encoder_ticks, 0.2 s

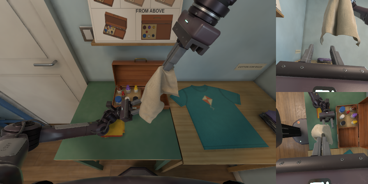R joints 151 41 -108 108 -73 58 78, 390 -86 1260, 0 37 -93, 100 0 0, 2. L joints 50 40 -102 90 53 52 79, 431 -22 1005, 4 -86 50, -100 -4 0, 44. Torso joints 722. Base. Head 0 48. Camera 134 0 1431, 67 0 -75, 0 -100 0
3771,2519,822,3273,1218,2711,2940,2,2613,2500,883,3071,2652,2635,2945,44,722,0,0,2048,2048,2594

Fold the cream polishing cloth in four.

3771,2519,822,3273,1218,2711,2940,1,2613,2500,883,3071,2652,2634,2945,44,722,0,0,2048,2048,2594
